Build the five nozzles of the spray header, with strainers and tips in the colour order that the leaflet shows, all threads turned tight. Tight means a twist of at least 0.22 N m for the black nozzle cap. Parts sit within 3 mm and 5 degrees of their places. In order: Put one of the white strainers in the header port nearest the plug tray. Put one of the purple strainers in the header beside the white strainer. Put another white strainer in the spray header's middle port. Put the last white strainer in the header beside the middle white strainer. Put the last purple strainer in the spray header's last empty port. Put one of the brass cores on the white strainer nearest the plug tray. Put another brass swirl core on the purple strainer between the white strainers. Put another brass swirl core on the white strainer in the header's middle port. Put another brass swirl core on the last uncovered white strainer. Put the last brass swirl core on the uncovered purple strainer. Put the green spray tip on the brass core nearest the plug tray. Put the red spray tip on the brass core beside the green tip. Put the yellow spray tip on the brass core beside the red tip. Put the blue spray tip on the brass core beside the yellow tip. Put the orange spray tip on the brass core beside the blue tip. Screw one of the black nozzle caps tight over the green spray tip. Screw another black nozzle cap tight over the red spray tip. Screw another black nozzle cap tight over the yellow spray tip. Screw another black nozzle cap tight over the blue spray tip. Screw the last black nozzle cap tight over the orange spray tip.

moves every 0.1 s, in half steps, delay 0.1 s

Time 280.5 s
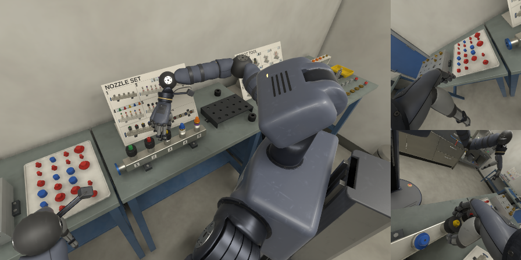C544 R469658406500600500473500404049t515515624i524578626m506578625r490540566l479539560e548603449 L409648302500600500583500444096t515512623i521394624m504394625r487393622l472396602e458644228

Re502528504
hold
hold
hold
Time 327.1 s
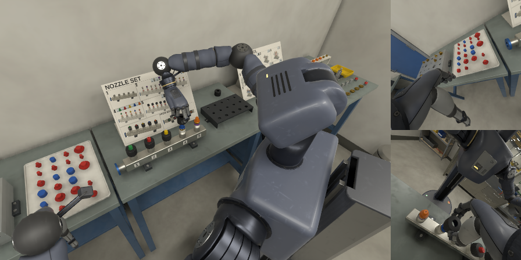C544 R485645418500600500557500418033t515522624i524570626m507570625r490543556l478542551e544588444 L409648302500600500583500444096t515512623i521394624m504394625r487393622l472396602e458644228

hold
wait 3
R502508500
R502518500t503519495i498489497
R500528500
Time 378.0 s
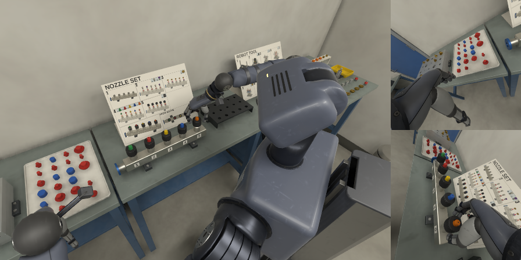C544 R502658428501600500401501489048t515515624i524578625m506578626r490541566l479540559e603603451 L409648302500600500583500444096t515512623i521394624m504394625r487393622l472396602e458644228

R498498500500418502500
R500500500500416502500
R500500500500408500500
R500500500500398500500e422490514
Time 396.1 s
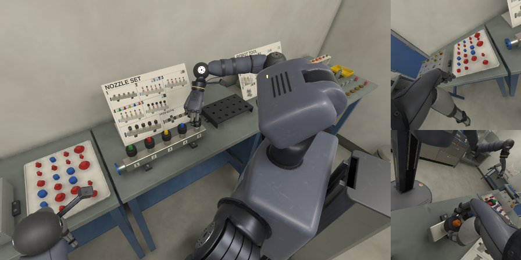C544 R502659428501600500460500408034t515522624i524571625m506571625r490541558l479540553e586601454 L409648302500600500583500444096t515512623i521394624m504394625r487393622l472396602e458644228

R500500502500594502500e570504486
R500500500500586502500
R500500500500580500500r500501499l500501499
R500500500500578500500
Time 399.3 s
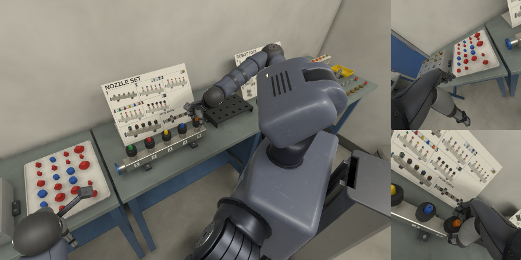C544 R502659429501600500439501579048t515515625i524578625m506578625r490540562l479539557e583594453 L409648302500600500583500444096t515512623i521394624m504394625r487393622l472396602e458644228

R500500500500400502500r500500502l500500502
R500500500498406502500r500500502e584536487
R500500502498412502500r500500502
R500498500498418502500
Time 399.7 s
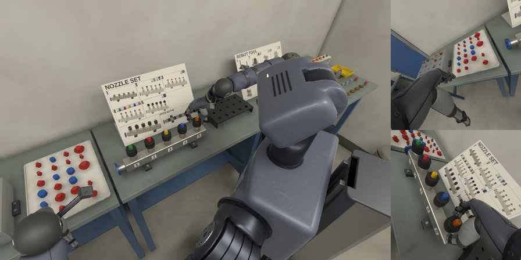C544 R502659428501600500402501521048t515515625i524578625m506578625r490540565l478539559e601601451 L409648302500600500583500444096t515512623i521394624m504394625r487393622l472396602e458644228

R500498500498420500500
R498500502498422500500
R498500502498420502500
R500500500500418502500
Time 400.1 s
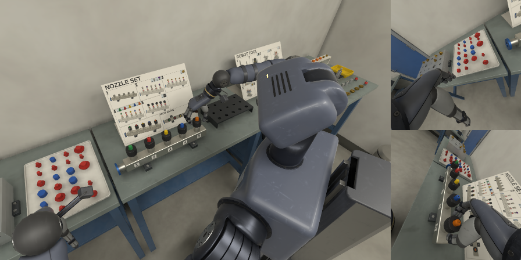C544 R502659429501600500407501464048t515515625i524578625m506578625r490540566l478539559e601603452 L409648302500600500583500444096t515512623i521394624m504394625r487393622l472396602e458644228

R500500500500414500500
R500500500500404500500
R498500500500396500500e418492515
R498500500500394500500
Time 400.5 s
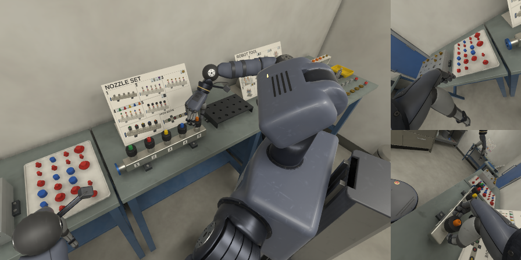C544 R502659429500600500451500413048t515515625i524578625m506578625r490540566l478539559e589603454 L409648302500600500583500444096t515512623i521394624m504394625r487393622l472396602e458644228

R500500498500394500500e402488505
R500500498500394500500
R500500500500394498500e402490493
R500502500502394498500
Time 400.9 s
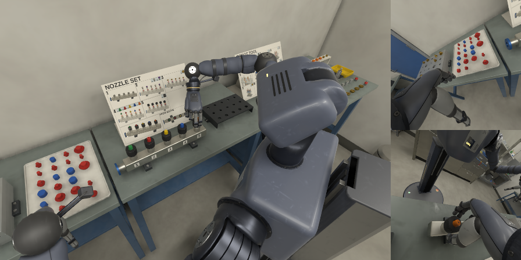C544 R502659428500600499526500404048t515515625i524578625m506578625r490540566l478539559e569601454 L409648302500600500583500444096t515512623i521394624m504394625r487393622l472396602e458644228

R500500500502402500500
R500500502502418500500e442490486
R502500502502442498500
R502500500502472498500
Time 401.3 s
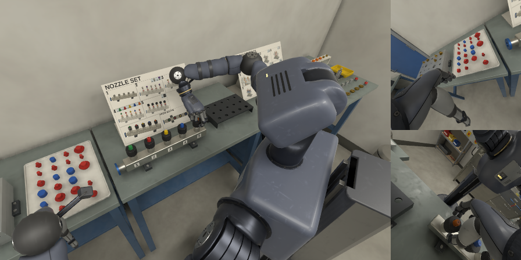C544 R502659428500600500576500435048t515515625i524578625m506578625r490540566l478539559e556599452 L409648302500600500583500444096t515512623i521394624m504394625r487393622l472396602e458644228

R500500500
hold
hold
Rt500506500i500495500m500495500
R500500500500502500500
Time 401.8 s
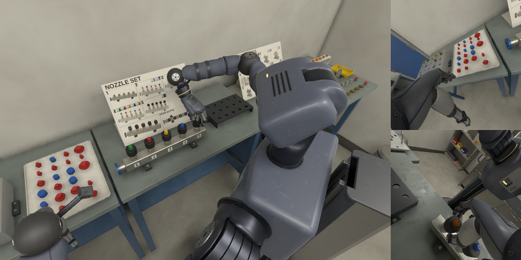C544 R502659429500600500578500438048t515515625i524578625m506578625r490540566l478539559e555600451 L409648302500600500583500444096t515512623i521394624m504394625r487393622l472396602e458644228

Rm500495500
R502500500500502500500t500505500i500496500m500495500
Rt500505500i500496500m500495500
R500500500500502500500t501500500i500496500m500498500
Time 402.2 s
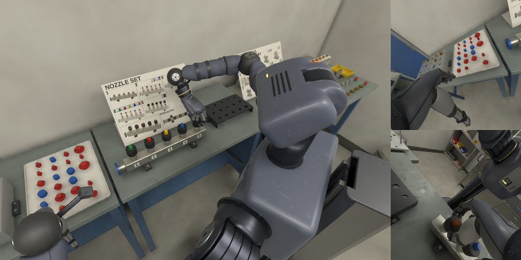C544 R502659428500600500577500437037t515521625i524573625m506572625r490540566l478539559e556600452 L409648302500600500583500444096t515512623i521394624m504394625r487393622l472396602e458644228

R500500500500504500500t501504499i500499500m500498499
R500500500500508500500t501512497i499496499m500495498r500500498l500500499
R500500500500524500500t502520495i499493498m500491497r500500497l501500497
R500500500500546500500t502522495i499491498m500490497
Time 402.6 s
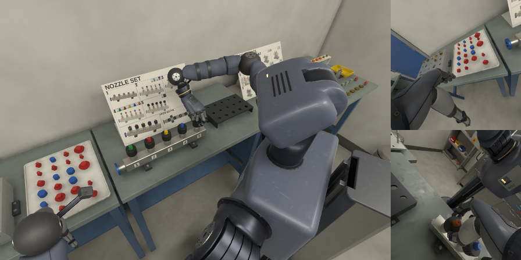C544 R502659428500600500574500433035t515522624i524572625m506571625r490540565l478539559e557600452 L409648302500600500583500444096t515512623i521394624m504394625r487393622l472396602e458644228

R502500500500572502500i499490498r500500497e554504512
R502500500500594502500t502520495r500500497l501500498
R502500500500604500500l500500498e588504511
R502500500500606500500r500500497l500500498
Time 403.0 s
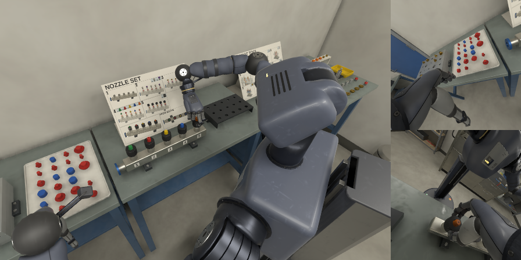C544 R502659428500600500526500403033t514523624i524571625m506571625r490540561l479539556e571601455 L409648302500600500583500444096t515512623i521394624m504394625r487393622l472396602e458644228

R500500500500606500500t503520495l500500498e598506501
R500500500500606502500r500501497l500501498
R500500500500606502500e594504489
R502500500500604502500
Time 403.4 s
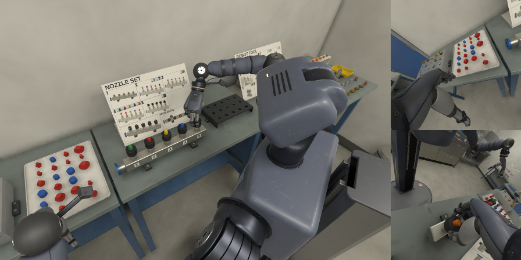C544 R502659428501600500451501413033t514523624i524571625m506571625r491540558l479540553e591602454 L409648302500600500583500444096t515512623i521394624m504394625r487393622l472396602e458644228

R500500500500596500500t503520495r499501499l500501498
R500500500500586500500
R500500500500582500500
R500500500500580500500r500501499
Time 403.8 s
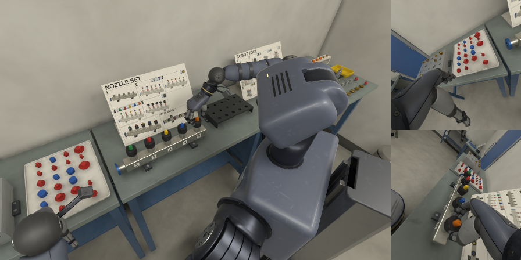C544 R502659428501600500407500463033t515523624i524571625m506571625r490541557l478541551e602604451 L409648302500600500583500444096t515512623i521394624m504394625r487393622l472396602e458644228

R500500500500578500500
R500500500500580500500
R500500500500584500500
R500500500500588500500
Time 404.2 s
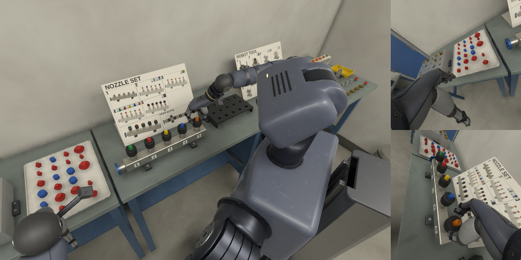C544 R502659428500600499402500521033t515523624i524571625m506571625r490542556l478541551e601603452 L409648302500600500583500444096t515512623i521394624m504394625r487393622l472396602e458644228

R500500500502594500500
R500500500502600498500
R498500502500604498500
R500500502500604500500e380468498
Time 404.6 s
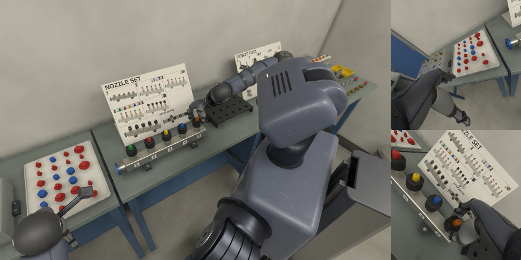C544 R502659428500600500438500578033t513523624i524571625m507571625r490542556l478541551e581597454 L409648302500600500583500444096t515512623i521394624m504394625r487393622l472396602e458644228

R500498502500592500500t507521495i498492498m499489497r500501500
R500498502500580500500
R502498502500566498500t513521495m499489496e436480486
R500500500500554498500e447468482
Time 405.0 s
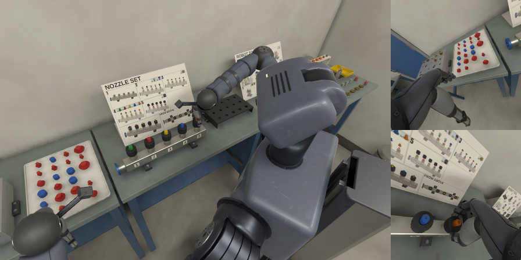C544 R502659428499600500496500600032t507523624i525570625m506570625r490543556l478541551e563593452 L409648302500600500583500444096t515512623i521394624m504394625r487393622l472396602e458644228

R498498500500542500500t516521495i498491498
R496498500500534500500e472480487
R496498500500520500500
Rt517521495i497491498m499492498
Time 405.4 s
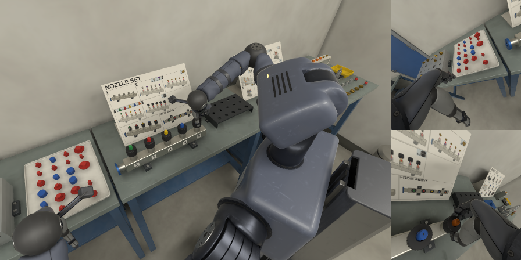C544 R503659428500600501524499597031t508524624i525570625m506568624r490543556l478541551e557588449 L409648302500600500583500444096t515512623i521394624m504394625r487393622l472396602e458644228

hold
hold
R494500502498504502500t512514497i498493498m500495498
Rt504504500i500498500m500499500
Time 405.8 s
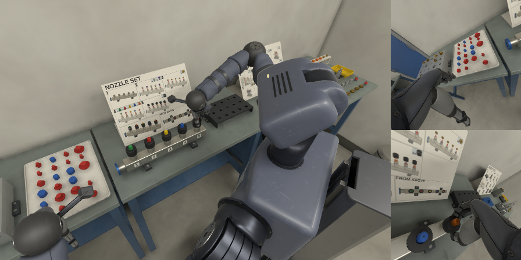C544 R503659428500600501525499597030t508524624i524571625m505568625r490543556l478541551e557588449 L409648302500600500583500444096t515512623i521394624m504394625r487393622l472396602e458644228

Rt500499500i501501500m500501500
Rt501498500i501502500m500503500
Rt501497500i500504500m500504500
R496498500t502495500i500505500m500505500
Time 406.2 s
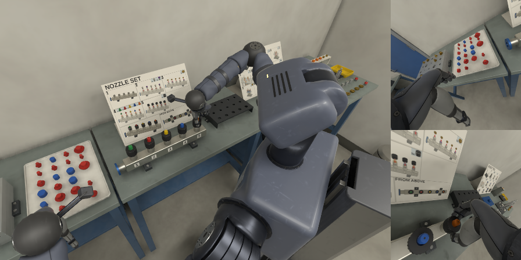C544 R502659429500600501526500597036t507521624i525573625m505571625r490543556l478541551e557588449 L409648302500600500583500444096t515512623i521394624m504394625r487393622l472396602e458644228

R498486500498494500500t505487500i499513500m501514500r500498504l501498502
R500472500500484500500t506482500i499516500m501517500r500499504l500498505
R502456500500474500500t505487500i499512500r500498507l500499504
R502444500500468500500t503494500l500499503
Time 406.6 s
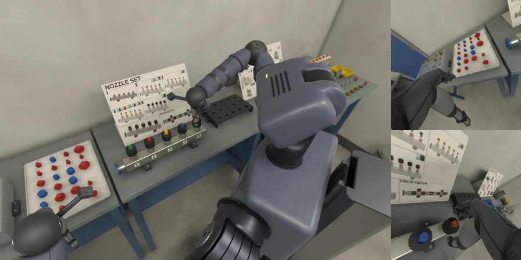C544 R502654429499600500516500599068t513505624i524588625m506588625r490541561l478539555e561586449 L409648302500600500583500444096t515512623i521394624m504394625r487393622l472396602e458644228

R502440500500464500500t502499500r500499505e544474499
R500444500500464500500r500500502l500500502e546476499
R500446500500464500500r500500502l500500502
R500452500500464500500
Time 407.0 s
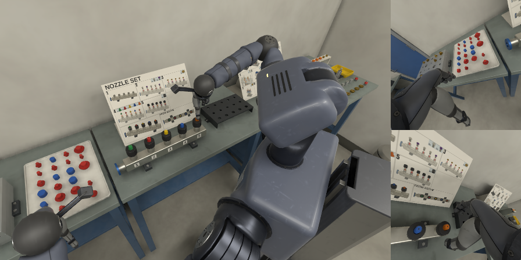C544 R502643429499600500493500600071t515504624i524589625m506589625r490540565l478539557e568582449 L409648302500600500583500444096t515512623i521394624m504394625r487393622l472396602e458644228

R500458500500464500500l501500502
R500462500500464500500
R500470500500464500500
R500478500500466500500l500500501
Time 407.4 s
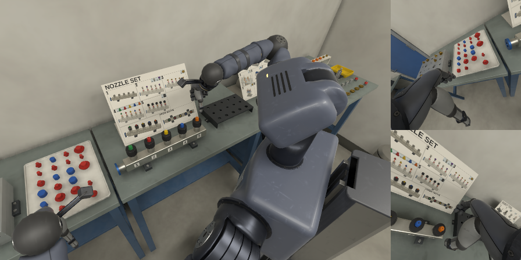C544 R502633429500600500463500593071t515504624i524589625m506589625r490540566l479539559e579583450 L409648302500600500583500444096t515512623i521394624m504394625r487393622l472396602e458644228

R500488500500472500500
R500494500500480500500
R500498500500490500500
R500500500
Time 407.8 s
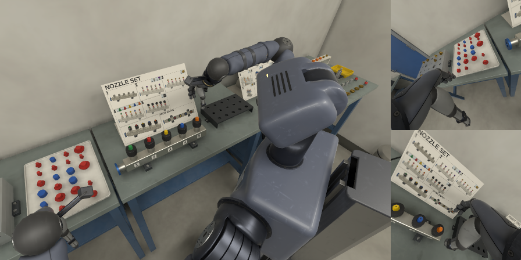C544 R502631429500600500449500586071t515504624i524589625m506589625r490540566l479539559e583585450 L409648302500600500583500444096t515512623i521394624m504394625r487393622l472396602e458644228

hold
hold
hold
hold
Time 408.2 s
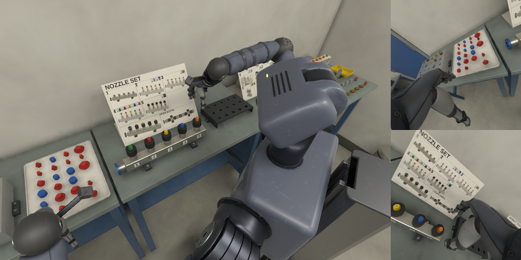C544 R502631429500600500449500586071t515504624i524589625m506589625r490540566l479539559e584585450 L409648302500600500583500444096t515512623i521394624m504394625r487393622l472396602e458644228

hold
hold
hold
hold
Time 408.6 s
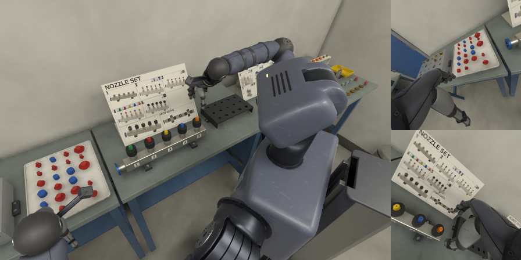C544 R502632429500600500449500586071t515504624i524589625m506589625r490540566l479539559e584585450 L409648302500600500583500444096t515512623i521394624m504394625r487393622l472396602e458644228

done
